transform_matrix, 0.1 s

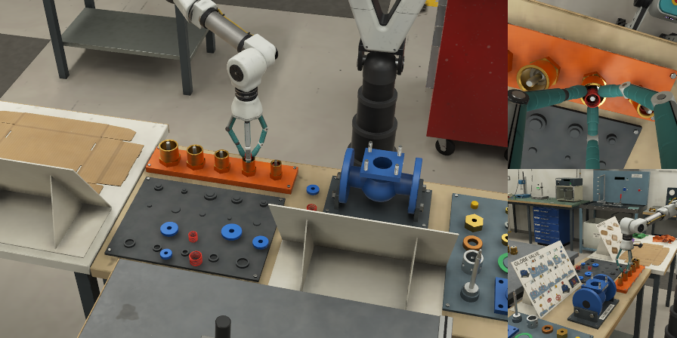R 381 -321 75, 0 0 -100, 27 96 0, 17, tips 0 -15 199, 12 8 199, -13 8 199. Base. Camera 2001 115 1445, -74 -19 -65, -24 97 -2
matrix: -0.964 0.265 0.001 0.381 0.265 0.964 -0.002 -0.321 -0.001 -0.002 -1.000 0.075; gripper: 0.017; thumb: 0.000 -0.015 0.199; index: 0.012 0.008 0.199; middle: -0.013 0.008 0.199
base: 0.000 0.000 0.000

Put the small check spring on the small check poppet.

matrix: -0.964 0.265 0.000 0.382 0.265 0.964 -0.001 -0.322 0.000 -0.001 -1.000 0.074; gripper: 0.022; thumb: 0.000 -0.017 0.199; index: 0.015 0.009 0.199; middle: -0.015 0.009 0.199
